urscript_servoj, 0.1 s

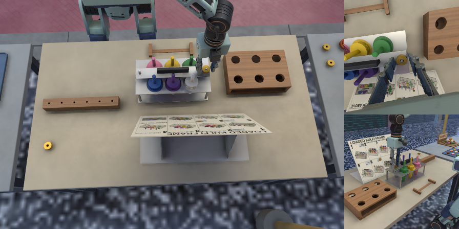R joints -13 45 44 99 -38 53 -114, 395 361 149, 1 0 -100, -13 99 -1, 40. Torso joints 405. Base. Camera 866 207 1022, -32 2 -95, 5 100 1
servoj([-0.2343, 0.7785, 0.7708, 1.7192, -0.6717, 0.9250, -1.9852])
rq_move(181)
set_torso([0.405])
set_base([0.000, 0.000, 0.0000])

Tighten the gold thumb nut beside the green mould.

servoj([-0.2336, 0.7778, 0.7708, 1.7200, -0.6712, 0.9244, -1.9847])
rq_move(216)
